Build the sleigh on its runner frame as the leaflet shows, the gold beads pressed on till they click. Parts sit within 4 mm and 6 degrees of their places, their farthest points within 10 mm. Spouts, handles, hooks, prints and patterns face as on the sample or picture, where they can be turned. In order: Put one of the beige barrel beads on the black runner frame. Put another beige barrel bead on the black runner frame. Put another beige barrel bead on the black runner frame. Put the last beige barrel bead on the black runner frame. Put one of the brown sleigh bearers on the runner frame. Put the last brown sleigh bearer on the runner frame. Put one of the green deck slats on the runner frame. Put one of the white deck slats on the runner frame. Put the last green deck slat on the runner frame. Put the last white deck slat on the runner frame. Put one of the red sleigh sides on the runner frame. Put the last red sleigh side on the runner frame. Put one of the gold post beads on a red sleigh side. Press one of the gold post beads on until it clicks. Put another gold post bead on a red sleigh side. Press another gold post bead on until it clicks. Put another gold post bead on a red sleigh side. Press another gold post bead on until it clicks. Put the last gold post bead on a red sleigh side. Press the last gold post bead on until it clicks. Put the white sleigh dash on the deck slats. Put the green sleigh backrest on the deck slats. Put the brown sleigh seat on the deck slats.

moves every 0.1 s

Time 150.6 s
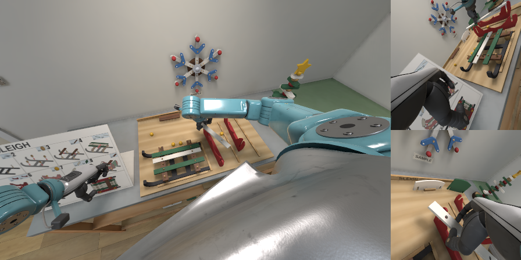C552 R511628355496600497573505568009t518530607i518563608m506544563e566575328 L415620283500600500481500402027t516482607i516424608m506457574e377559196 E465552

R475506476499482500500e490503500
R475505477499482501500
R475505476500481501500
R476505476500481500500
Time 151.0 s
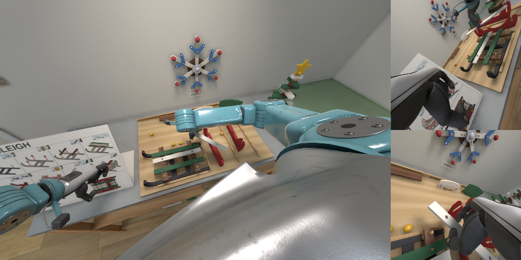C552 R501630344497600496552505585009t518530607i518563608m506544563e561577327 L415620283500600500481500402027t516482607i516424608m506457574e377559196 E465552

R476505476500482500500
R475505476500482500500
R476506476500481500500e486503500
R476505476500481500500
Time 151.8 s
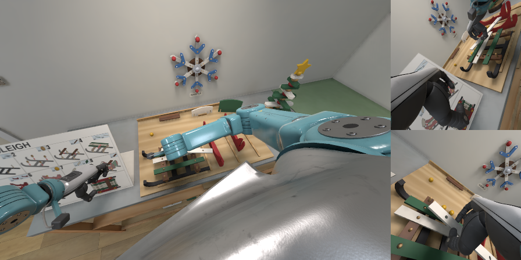C552 R478636322500600495495505600009t518530607i518563608m506544563e549582326 L415620283500600500481500402027t516482607i516424608m506457574e377559196 E465552

R477509477500482500500e483502498
R479510479500484500500e485503497
R483511483500487500500
R490507490500492501500
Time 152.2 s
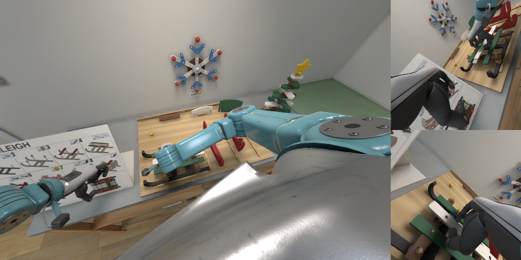C552 R470639315502600495475505597009t518530607i518563608m506544563e542583324 L415620283500600500481500402027t516482607i516424608m506457574e377559196 E465552

R497503497
hold
hold
hold
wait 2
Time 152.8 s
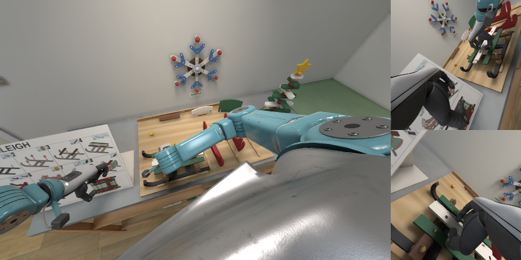C552 R470640314501600495472505596009t518530607i518563608m506544563e542583324 L415620283500600500481500402027t516482607i516424608m506457574e377559196 E465552

R500500499500500499500
R499502499501498498500
R499503499
R500504499
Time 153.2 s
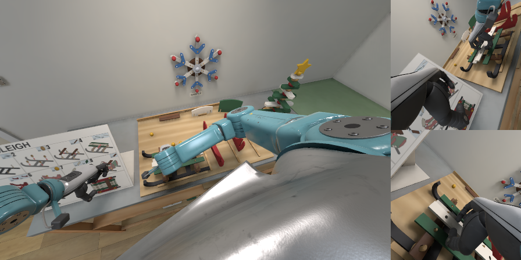C552 R469641314502600496471504596009t518530607i518563608m506544563e541583324 L415620283500600500481500402027t516482607i516424608m506457574e377559196 E465552

R500505500
R500506500
R500506500
R500506500
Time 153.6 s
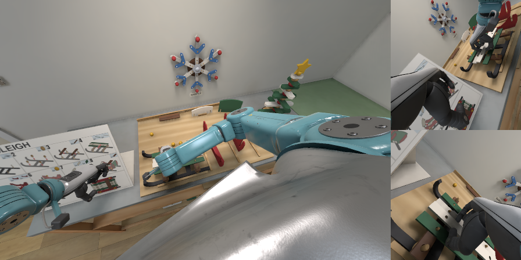C552 R469643314503600496471504596009t518530607i518563608m506544563e541584323 L415620283500600500481500402027t516482607i516424608m506457574e377559196 E465552

R500504500
hold
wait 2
Rt500504499i501495498
R500499500t501500500i500499500
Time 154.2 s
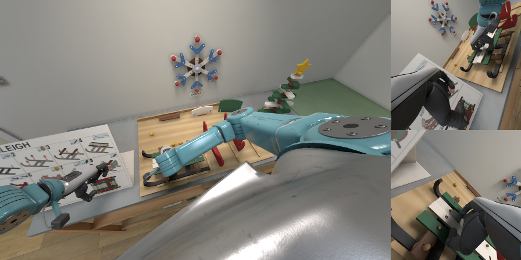C552 R469644314502600496471504596009t518530607i518563608m506544563e541584323 L415620283500600500481500402027t516482607i516424608m506457574e377559196 E465552

R500498500t500499500i500501500
R500498500t500498500i500502500
R500498500t500497501i500503500
R500497501t500499500i500502500m500499502
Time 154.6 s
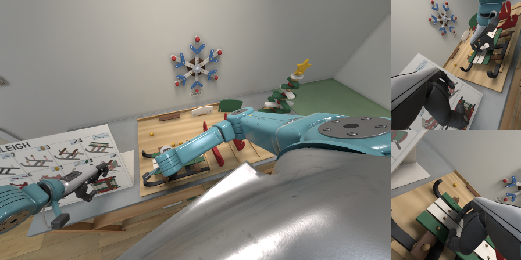C552 R469643314502600496471504596012t518528607i518565608m506544563e541584323 L415620283500600500481500402027t516482607i516424608m506457574e377559196 E465552

R502494503t499494500i499506500m500499506
R505491505t499492499i499508499
R509491510501500500500m500500506
R513494515502501501500m500500506
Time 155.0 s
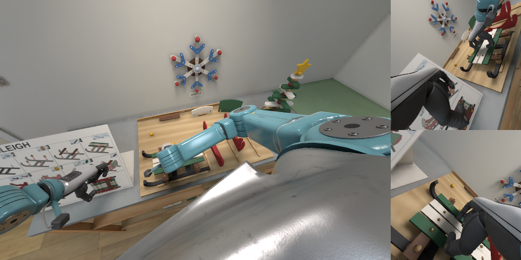C552 R472640316502600497471504596023t517520606i517572607m506543569e544582325 L415620283500600500481500402027t516482607i516424608m506457574e377559196 E465552

R515499518502501502500e518491507
R515504517502501502500
R511507513502501501500
R507510507
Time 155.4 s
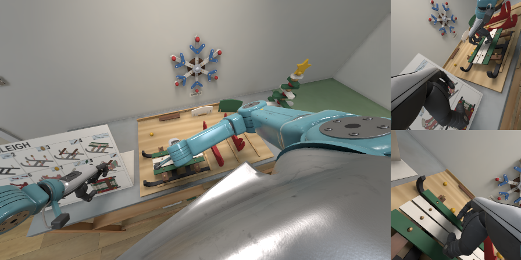C552 R477641323500600500472500596024t517520606i517573607m506543574e551580327 L415620283500600500481500402027t516482607i516424608m506457574e377559195 E465552

R503510503
R501509501
R500509500
R500509499
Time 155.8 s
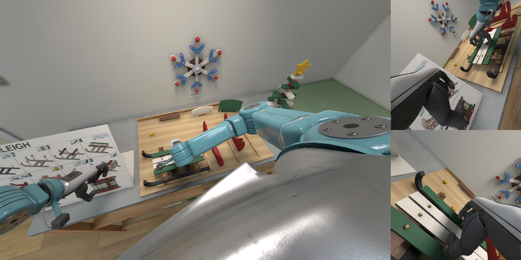C552 R478644324500600500472500596024t517520606i517573607m506543574e552581326 L415620283500600500481500402027t516482607i516424608m506457574e377559196 E465552

R500512499i500501501
R500514500t500500501
Ri499501503
R501511500i499502503
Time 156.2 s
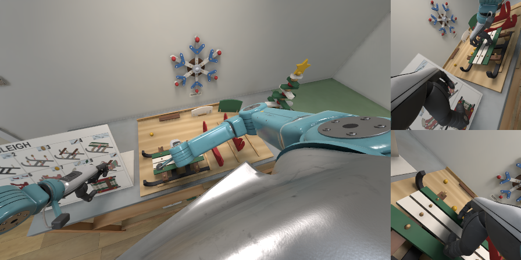C552 R477645324499600500472500596023t516520606i517573606m506543574e552582326 L415620283500600500481500402027t516482607i516424608m506457574e377559196 E465552

hold
hold
R501505500t500497502i499504503
R501499500i499505503
R501492500t501496502i499506503
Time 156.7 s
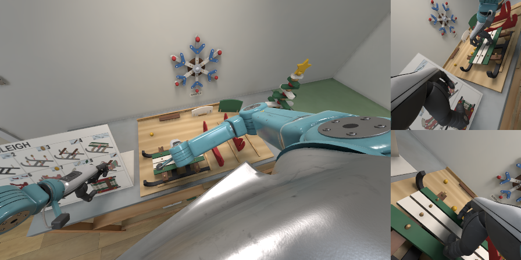C552 R478644324500600500472500596027t516518607i516576608m506543574e552581326 L415620283500600500481500402027t516482607i516424608m506457574e377559196 E465552

R501487500t501498500e500493505
R500485500t500500499i500500499
R500487500t500501499i501498498
R500493500
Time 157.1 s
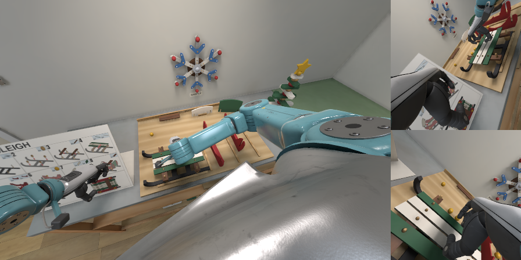C552 R478639324500600500472500596028t516517607i516577608m506543574e552579327 L415620283500600500481500402027t516482607i516424608m506457574e377559196 E465552

hold
Ri500499500
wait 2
R501501496t500501500i500499500
R502503491t500505499i500495499m500500499
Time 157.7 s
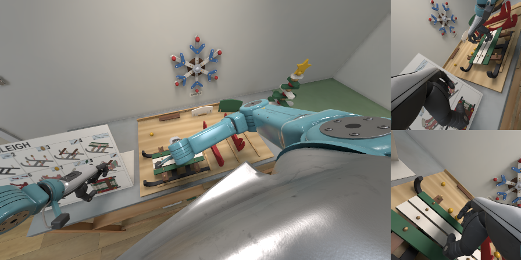C552 R478639323500600500472500596026t516518607i516575608m506543574e552579327 L415620283500600500481500402027t516482607i516424608m506457574e377559196 E465552

R504504486t500502500i500498500m500500501
R504506485t501506499i501495499m500500498
R503508490t500499500i500501500m500500501
R502510495
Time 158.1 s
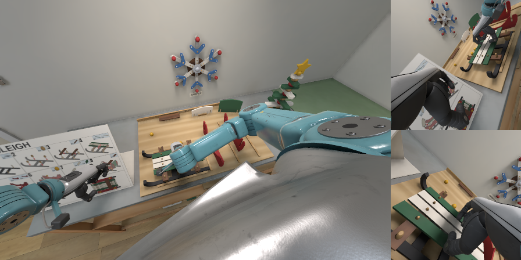C552 R480642318500600500472500596021t517522606i517572607m506543573e552582325 L415620283500600500481500402027t516482607i516424608m506457574e377559196 E465552

R501510498
R500509500
R500508500
R500508500
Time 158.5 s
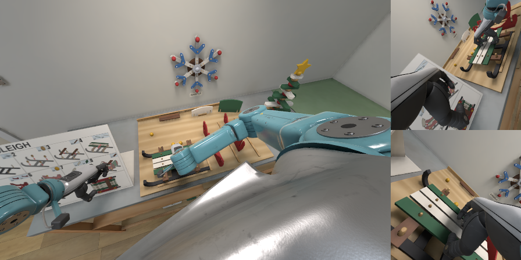C552 R480645318500600500472500596023t516520606i517574607m506543574e552583324 L415620283500600500481500402027t516482607i516424608m506457574e377559196 E465552

R500511500
R500511500t501499501e498501499
R501511500i500501502
Rt502499501
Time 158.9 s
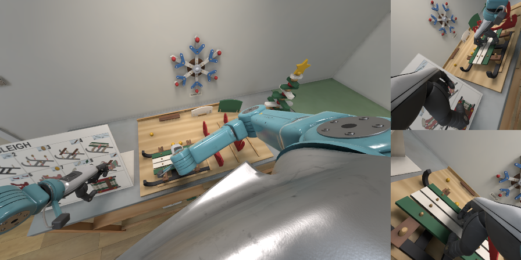C552 R479646318499600500472500596023t515520606i517573606m506543574e551583325 L415620283500600500481500402027t516482607i516424608m506457574e377559196 E465552

Rt502499502
Rt503499502
R501510500t502496502i499504503
R501505500
R501499500t502496502i499505503
R501492500t502496502
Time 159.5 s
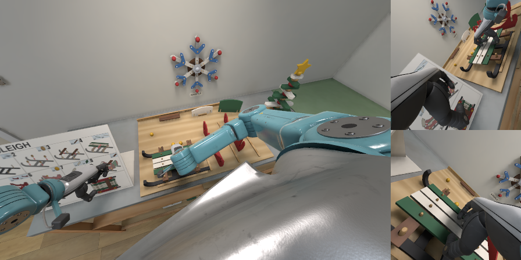C552 R480645318500600500472500596026t516518607i516574607m506543574e552583325 L415620283500600500481500402027t516482607i516424608m506457574e377559196 E465552

R501487501i499505502
R500485500t500500499i500500499
R500488500t499501499i500498499
R500493500
